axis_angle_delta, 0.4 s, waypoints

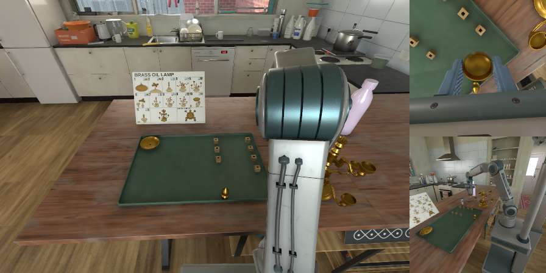R 537 -88 1126, -2 2 -100, -64 -76 -1, 40. Base. Camera 8 149 1542, 76 0 -65, -1 -100 0

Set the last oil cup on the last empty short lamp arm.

position: -0.1 -15.2 1.6; rotation: 0.05 0.55 0.83 0.9; gripper: 3.0
base: 0.0 0.0 0.0
